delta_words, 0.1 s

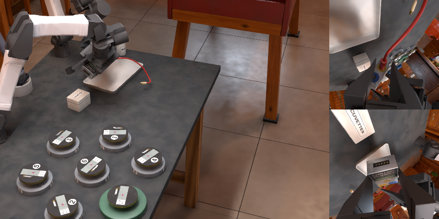R -264 975 1592, -13 76 64, -73 -52 46, 56. L -209 990 1672, 16 70 -69, 68 -59 -43, 33. Camera 1115, 0 59 81, 100 -1 0

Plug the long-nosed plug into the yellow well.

R right 0 tipaway 0 close 10 L up 2 away 2
